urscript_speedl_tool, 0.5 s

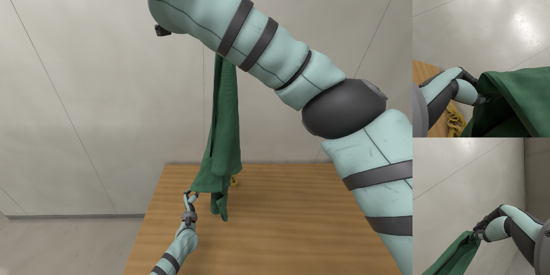R 47 -72 436, 41 54 74, 25 -84 47, 0, tips 11 34 105, 18 42 105, 2 41 103. L -35 499 454, 64 -41 65, 71 0 -70, 0, tips 13 -29 106, 18 -41 105, 3 -39 106. Base. Head 0 28. Camera 785, 0 47 88, 100 0 0

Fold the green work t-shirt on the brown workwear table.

speedl(in_tool([-0.067, 0.021, 0.033, 0.09, 0.05, -0.05]), a=5) # right
rq_move(255) # right
set_thumb([0.000, 0.000, 0.000]) # right
set_index([0.000, 0.000, 0.000]) # right
set_middle([0.000, 0.000, 0.000]) # right
speedl(in_tool([0.082, -0.054, -0.045, -0.19, -0.30, 0.03]), a=5) # left
rq_move(255) # left
set_thumb([0.000, 0.000, 0.000]) # left
set_index([0.000, 0.000, 0.000]) # left
set_middle([0.000, 0.000, 0.000]) # left
set_base([0.000, 0.000, 0.000])
set_head([0.00, 0.00])
